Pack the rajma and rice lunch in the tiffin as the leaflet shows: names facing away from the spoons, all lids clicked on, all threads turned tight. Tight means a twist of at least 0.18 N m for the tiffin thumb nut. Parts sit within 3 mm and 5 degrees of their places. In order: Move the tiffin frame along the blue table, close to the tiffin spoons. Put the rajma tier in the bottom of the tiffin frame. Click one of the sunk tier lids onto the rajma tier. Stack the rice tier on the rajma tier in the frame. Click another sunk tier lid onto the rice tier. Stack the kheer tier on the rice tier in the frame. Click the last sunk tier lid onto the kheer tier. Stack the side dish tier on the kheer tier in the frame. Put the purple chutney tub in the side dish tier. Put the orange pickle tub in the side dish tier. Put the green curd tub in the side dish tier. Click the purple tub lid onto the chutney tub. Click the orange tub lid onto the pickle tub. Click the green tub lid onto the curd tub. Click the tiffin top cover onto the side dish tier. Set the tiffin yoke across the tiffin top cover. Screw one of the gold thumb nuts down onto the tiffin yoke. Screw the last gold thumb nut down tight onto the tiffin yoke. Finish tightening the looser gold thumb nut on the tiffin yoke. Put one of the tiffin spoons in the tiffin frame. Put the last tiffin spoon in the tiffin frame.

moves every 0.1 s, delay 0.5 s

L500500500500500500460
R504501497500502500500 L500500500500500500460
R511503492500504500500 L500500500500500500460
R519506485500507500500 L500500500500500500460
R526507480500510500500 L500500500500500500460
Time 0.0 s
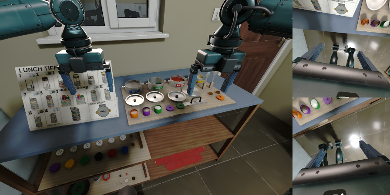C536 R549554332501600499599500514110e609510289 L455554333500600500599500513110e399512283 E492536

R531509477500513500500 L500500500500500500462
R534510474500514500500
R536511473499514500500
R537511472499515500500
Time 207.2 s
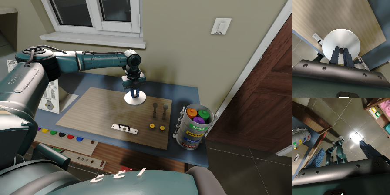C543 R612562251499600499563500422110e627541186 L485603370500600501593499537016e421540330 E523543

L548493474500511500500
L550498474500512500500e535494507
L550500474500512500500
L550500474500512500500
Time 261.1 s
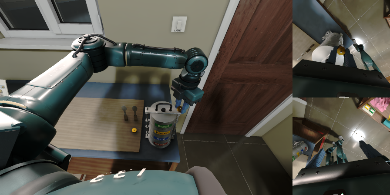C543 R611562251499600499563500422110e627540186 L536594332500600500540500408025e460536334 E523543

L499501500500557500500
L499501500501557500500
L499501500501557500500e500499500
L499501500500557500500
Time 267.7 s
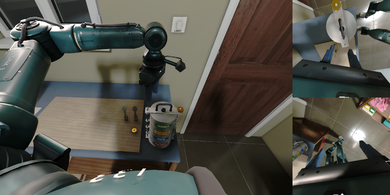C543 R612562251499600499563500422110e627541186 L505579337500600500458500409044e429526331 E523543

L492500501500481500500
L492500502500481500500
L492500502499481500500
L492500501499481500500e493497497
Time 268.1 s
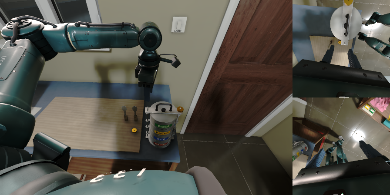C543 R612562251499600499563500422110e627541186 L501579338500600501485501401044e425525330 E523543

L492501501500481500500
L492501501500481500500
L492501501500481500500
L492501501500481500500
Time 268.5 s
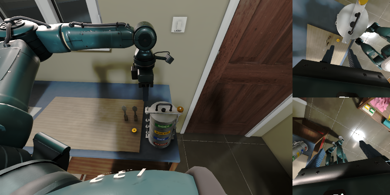C543 R612562251499600499563500422110e627541186 L498579338500600501513501401044e422526329 E523543

L492501501500482500500
L492502501500482500500
L492503501500481500500
L492504501500481500500e493498496
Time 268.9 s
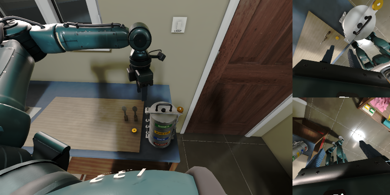C543 R612562251499600499563500422110e627541186 L494580339500600500541500409044e419526328 E523543

L492504501500481500500
L492504502500481500500
L492506502500481500500
L492508501500481500500
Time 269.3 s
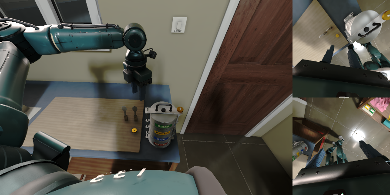C543 R611562251499600499563500422110e627541186 L491580339500600500561500421044e417526327 E523543

L492510501500481500500
L492513501500481500500
L493522501500482500500
L494533501500485500500
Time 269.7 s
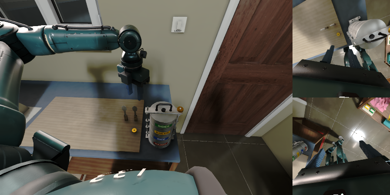C543 R611562251499600499563500422110e627541186 L488582340500600500583500444044e413526325 E523543

L496544501500491500500e501513502
L498551501
L500554500500499500500
L500555500500500500500
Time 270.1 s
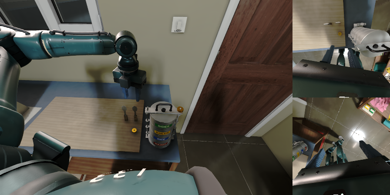C543 R612562251499600499563500422110e627541186 L484587340500600500595500470044e410529324 E523543

L500555500
L500551500e511520505
L500532500e507511503
Le503504501
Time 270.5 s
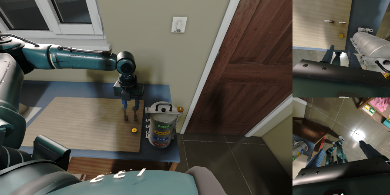C543 R612562251499600499563500422110e627541186 L483606341500600500598500481044e411536325 E523543

L500500500
hold
L500503500
L500518501
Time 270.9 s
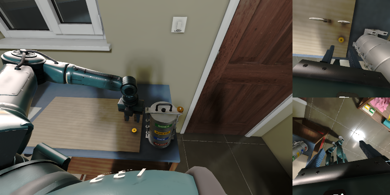C543 R612562251499600499563500422110e627541186 L483628340500600500598500481044e415544327 E523543

L500533500
L499534500
L500524500
L500512500
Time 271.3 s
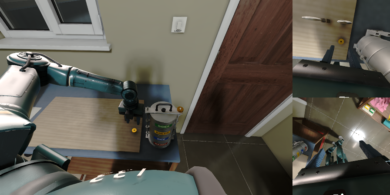C543 R612562251499600499563500422110e627541186 L483629340500600500598500481044e415544327 E523543

hold
hold
hold
hold
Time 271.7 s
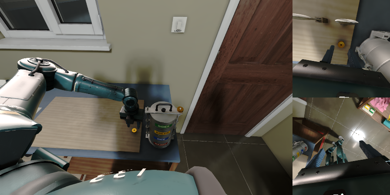C543 R611562251499600499563500422110e627541186 L483641341500600500598500481044e418550328 E523543

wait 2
L500508501e505500502
L500516501
L500518500
L500515500
L500509500
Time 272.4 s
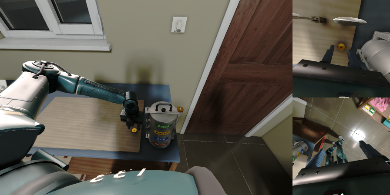C543 R612562251499600499563500422110e627541186 L483643341500600500598500481044e418551328 E523543

hold
hold
L500500499500500500460
L500500500500500500460
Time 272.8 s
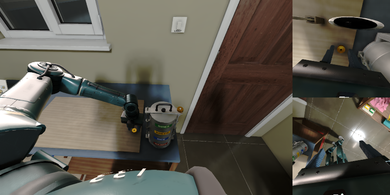C543 R612562251499600499563500422110e627541186 L483649341500600500598500481044e421553328 E523543

L500500500500500500460
L500500500500500500466
hold
hold
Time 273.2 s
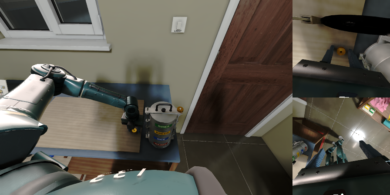C543 R612562251499600499563500422110e627541186 L483650341500600500598500481043e421554328 E523543

hold
hold
L500489500
L500476500
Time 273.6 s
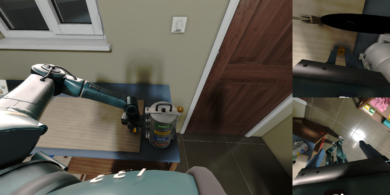C543 R612562251499600499563500422110e627541186 L483650341500600500598500481025e421554328 E523543

L500463500
L500455500
L500448500e488474497
L500445500
L500444500
L501445499
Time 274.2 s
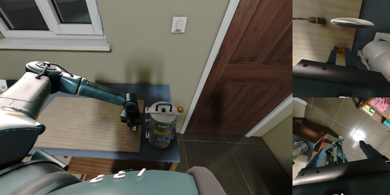C543 R612562251499600499563500422110e627541186 L483644341501600500598500481025e419552328 E523543

L505446498500499500500
L510447496500498500500e504478500
L519450493499495501500e515476505
L528454490499493500500
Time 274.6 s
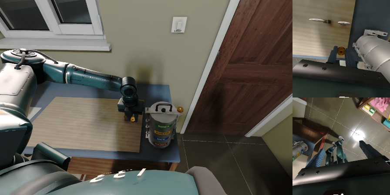C543 R612562251499600499563500422110e627541186 L483619341501600501598500481025e412540326 E523543

L532461488500492500500
L531469489500493500500
L524483491500494500500
L516495494500496500500
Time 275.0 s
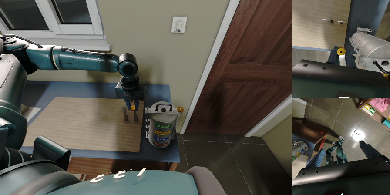C543 R612562251499600499563500422110e627541186 L487596339500600500599500484025e414530326 E523543

L508501497
hold
hold
hold
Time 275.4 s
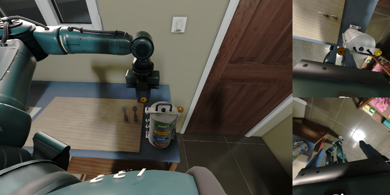C543 R611562251499600499563500422110e627541186 L499583334500600500600500495025e424524329 E523543

hold
hold
hold
L500506500
L500511501
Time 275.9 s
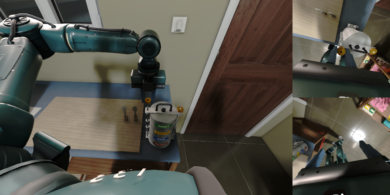C543 R612562251499600499563500422110e627541186 L501583334500600500600500496025e426524330 E523543

L499514501
L499513501
L500511500
L501508500500500499500e500500500
L500506500
L500505500
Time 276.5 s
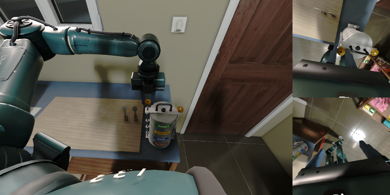C543 R611562251499600499563500422110e627541186 L501587334500600500600500496025e426526330 E523543

L500503500
hold
L500500500
hold
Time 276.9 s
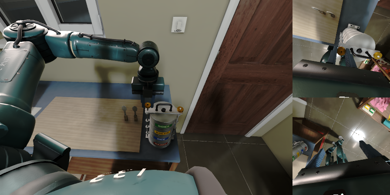C543 R611562251499600499563500422110e627541186 L501591334500600500600500496025e426527330 E523543

L500500500500496500500
L500500500500480500500
L500500500500464500500
L500500500500456500500
L500500500500453500500e500494499
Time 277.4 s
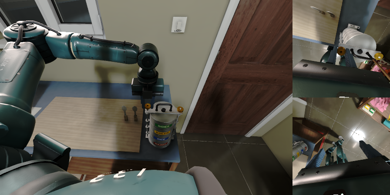C543 R612562251499600499563500422110e627541186 L501592334501600500600499496025e426527330 E523543

L500500500500453500500
L500499500500453500500
L500500500499453500500
L500500500500456500500
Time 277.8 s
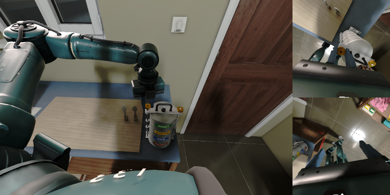C543 R612562251499600499563500422110e627541186 L501592334500600500592499539025e426527330 E523543

L500503500500472500500e501498500
L500506500
L500507500500498500500
L500506500
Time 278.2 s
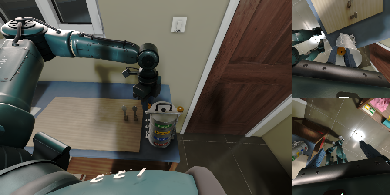C543 R611562251499600499563500422110e627540186 L501592334500600500546500589025e427525330 E523543

hold
hold
L501501501500522500500
L501501501500544500500
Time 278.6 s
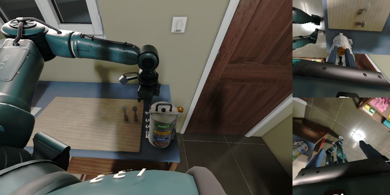C543 R612562251500600499563500422110e627541186 L501594334500600500523500597025e427526330 E523543

L500501500500553499500e500503500
L500501500500554499500
L500501500500554500500
L500501500500553500500e499501500
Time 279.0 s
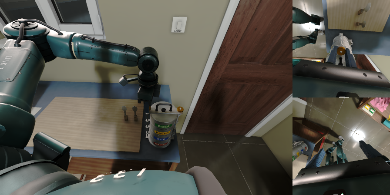C543 R612562251499600499563500422110e627541186 L501594334500600500534500594025e427526331 E523543

L500501500500554500500
L500501500500554500500
L500501500500553500500
L499501500501553500500e500501500
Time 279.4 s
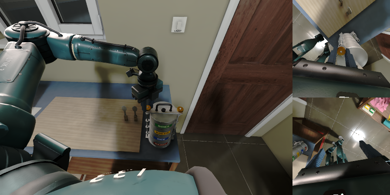C543 R611562251499600499563500422110e627541186 L501594334500600500590500544025e426528331 E523543

L499501500501554500500
L499501500500554500500
L499501500500553501500
L499501500500553501500e499500500
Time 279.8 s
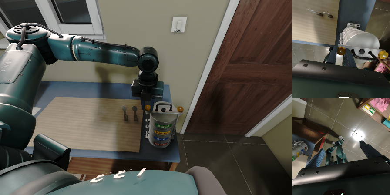C543 R611562251499600499563500422110e627541186 L501594334500600500595500468025e426529331 E523543

L499501500500553500500
L498501501500554500500
L498502501501554500500e499501500
L498502501501554501500
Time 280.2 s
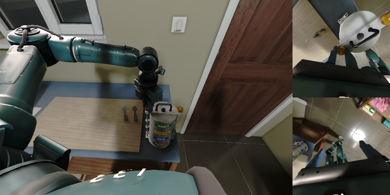C543 R611562251499600499563500422110e627541186 L501594334501600500544500410025e426530331 E523543

L499502501501553501500
L499502501500553501500
L499502501500553500500e500501500
L499502502501554500500
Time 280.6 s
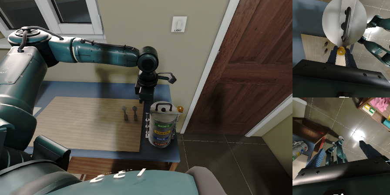C543 R611562251499600499563500422110e627540186 L501594334501600500468500405025e426530331 E523543

L499502502501554500500
L499502502501553500500
L499502502500553500500e500501500
L499502502500553500500
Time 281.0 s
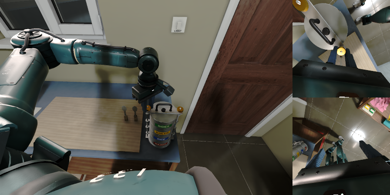C543 R611562251499600499563500422110e627541186 L501595334500600500411500455025e426531331 E523543

L500502502501554500500
L500502502501554500500e499500500
L500502501501553500500
L500502501500550500500
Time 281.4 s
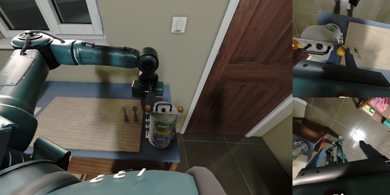C543 R611562251499600499563500422110e627541186 L501595334500600500405500531025e426532331 E523543

L500502501500532500500
L500502501500512500500
hold
hold
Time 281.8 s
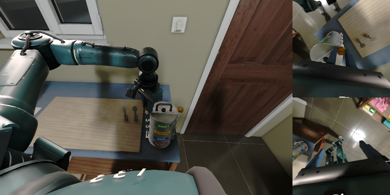C543 R612562251499600499563500422110e627541186 L501595334500600500455500589025e426532331 E523543

L500502501500499500510
L500502501500499500507
hold
hold
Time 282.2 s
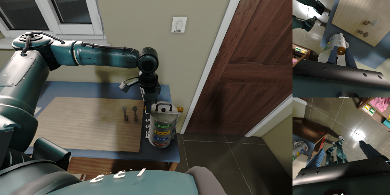C543 R612562251499600499563500422110e627541186 L501595334500600500482500598025e426533331 E523543

L501499500500496500500
L501499500500478500500
L500500500500459500500e501498500
L500500500500449500500
L500500500500447500500e501497500
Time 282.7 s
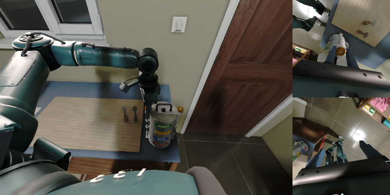C543 R611562251499600499563500422110e627541186 L501595334500600500481500598032e426533331 E523543

L500500500500447500500
L500500500500447500500
L500500500500446500500e499496499
L500500500500446500500
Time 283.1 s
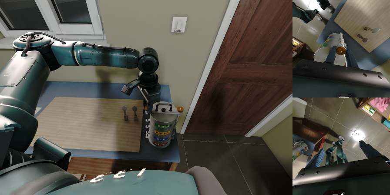C543 R612562251500600499563500422110e627541186 L501595334500600500444500583032e426533331 E523543

L500499499500447500500
L500499500500447500500
L500500500500446500500e500496500
L500501500500447500500
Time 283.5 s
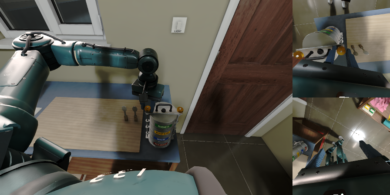C543 R611562251499600499563500422110e627541186 L501595334500600500402500520032e426532331 E523543

L500500500500447500500
L500500500499446500500
L500500500499446500500e501498500
L500500500500447500500
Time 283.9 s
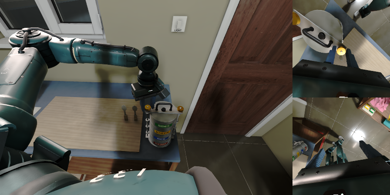C543 R612561251499600499563500422110e627540186 L501594334500600500416501445032e426531331 E523543

L500500500500447500500
L500500500500446500500e501497500
L500500500500446500500
L500499500500447500500e500494499
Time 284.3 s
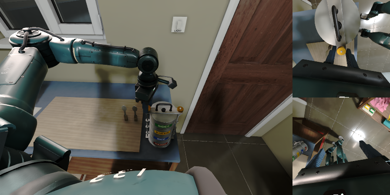C543 R612562251499600499563500422110e627540186 L501595334500600500479500402032e426531331 E523543

L500500500500447500500
L500499500500447500500
L500500500500447500500
L500500500500447499500e501498500
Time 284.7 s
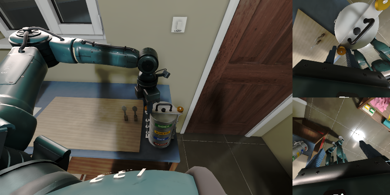C543 R612562251500600499563500422110e627541186 L501595334500600500554500416032e426530331 E523543

L500500500500447499500
L500500500500446500500e499494499
L500501500499446500500
L500499500500447500500
